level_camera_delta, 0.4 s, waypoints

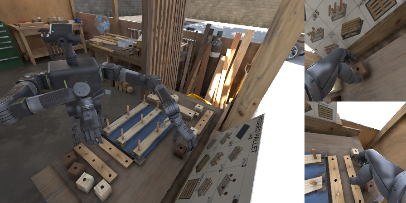R -219 540 469, 18 98 2, 25 -2 -97, 62, tips 15 8 125, 21 85 126, 3 85 126, -12 86 122, -28 88 109. L 187 629 492, 0 100 0, -80 0 60, 60, tips 15 -9 125, 21 -84 125, 4 -84 126, -13 -85 121, -28 -87 109. Base. Camera 726, 3 58 82, 100 -5 0

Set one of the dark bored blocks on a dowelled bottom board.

R497501498500502500499t500501500i500499500m501499500r499499500l500499500 L501506500500500500500t500500500i500500500m500500500r500499500l500500500 B500500500
